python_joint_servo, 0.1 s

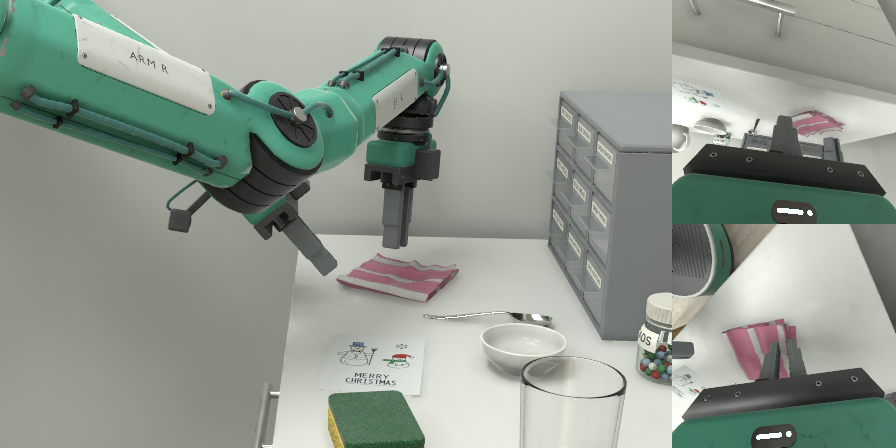R joints 63 6 -41 44 38 -104 94, 763 -166 39, -11 -5 -99, 94 31 -12, 13. L joints 83 2 -109 86 -135 47 -114, 614 -194 47, 48 -43 -76, 67 74 0, 0. Torso joints 625. Camera -222 -1052 440, 68 68 -28, 71 -70 2
right.servo_j([1.105, 0.110, -0.709, 0.763, 0.668, -1.812, 1.636])
right.gripper.move(0.013)
left.servo_j([1.453, 0.032, -1.899, 1.503, -2.356, 0.812, -1.991])
left.gripper.move(0.000)
torso.move(0.625)

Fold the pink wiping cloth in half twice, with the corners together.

right.servo_j([1.104, 0.112, -0.708, 0.771, 0.666, -1.811, 1.639])
